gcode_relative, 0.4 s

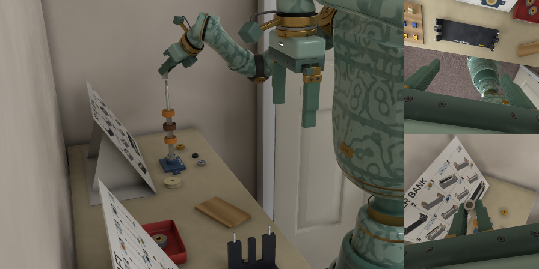R 529 -429 328, 52 -57 -64, -74 -67 0, 17. L 421 278 419, 1 -1 -100, 1 -100 1, 110. Base. Camera 722 959 671, -20 -91 -37, -97 23 -4

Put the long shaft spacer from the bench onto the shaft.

T1 G91 G1 X-0.9 Y0.0 Z-17.9 A0.0 B0.0 C0.0 S8.6
